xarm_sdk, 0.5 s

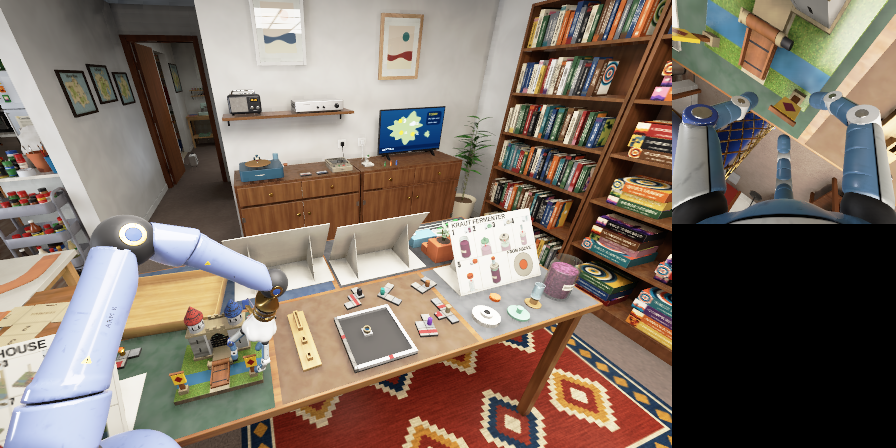R 368 -208 103, -3 37 -93, -8 -93 -37, 66, tips 0 -41 147, 35 20 147, -36 21 147. Base. Camera -207 -302 801, 85 -24 -47, -29 -96 -2
arm.set_servo_cartesian([368.0, -208.4, 103.1, -158.5, 3.3, -3.7])
arm.set_gripper_position(396)
arm.move_thumb(0.0, -41.3, 146.7)
arm.move_index(35.2, 20.5, 146.7)
arm.move_middle(-35.7, 20.6, 146.7)
base.move(0.0, 0.0, 0.0)

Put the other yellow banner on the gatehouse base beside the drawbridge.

arm.set_servo_cartesian([368.0, -208.1, 128.5, -158.5, 3.4, -3.6])
arm.move_thumb(0.0, -41.7, 146.6)
arm.move_index(34.5, 20.0, 146.6)
arm.move_middle(-36.2, 20.1, 146.3)
